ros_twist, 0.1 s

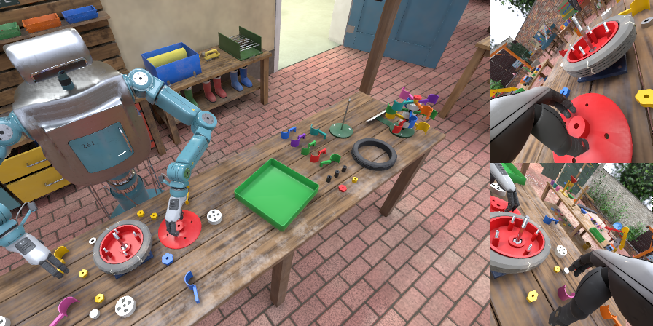R 498 -285 148, 0 0 -100, 95 30 0, 80, tips 15 -1 125, 24 95 126, 7 94 125. L 533 98 33, 0 0 -100, -70 71 0, 53, tips 15 -13 124, 24 -80 126, 6 -80 125. Base. Camera 1154 19 946, -58 38 -72, 59 81 -4

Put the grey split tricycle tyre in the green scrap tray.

right_twist: {linear: {x: 0.029, y: 0.117, z: -0.095}, angular: {x: 0.04, y: -0.01, z: -0.52}}
right_gripper: {position: 0.080}
right_thumb: {thumb_x: 0.000, thumb_y: 0.000, thumb_z: 0.000}
right_index: {index_x: 0.000, index_y: 0.000, index_z: 0.000}
right_middle: {middle_x: 0.000, middle_y: 0.000, middle_z: 0.000}
left_twist: {linear: {x: -0.011, y: -0.058, z: 0.039}, angular: {x: 0.03, y: -0.04, z: 0.57}}
left_gripper: {position: 0.069}
left_thumb: {thumb_x: 0.000, thumb_y: 0.060, thumb_z: 0.000}
left_index: {index_x: 0.000, index_y: -0.049, index_z: 0.000}
left_middle: {middle_x: 0.000, middle_y: -0.060, middle_z: 0.000}
cmd_vel: {linear: {x: 0.000, y: 0.000}, angular: {z: 0.00}}
